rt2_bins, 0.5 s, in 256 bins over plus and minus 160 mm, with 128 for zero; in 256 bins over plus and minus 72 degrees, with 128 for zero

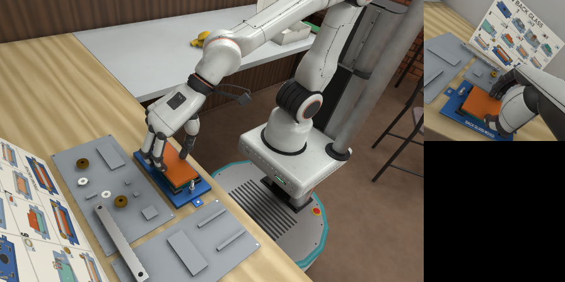R 528 -36 62, 2 0 -100, 100 -3 2, 46, tips 20 33 176, 33 99 178, 9 103 178, -14 61 79, -31 59 72. Base. Camera 837 396 616, -53 -52 -67, -77 63 12

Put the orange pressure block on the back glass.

0 128 127 125 128 128 128 196 128 128 128 128 128 128 128 128 128 128 128 128 128 128 128 128 128 128
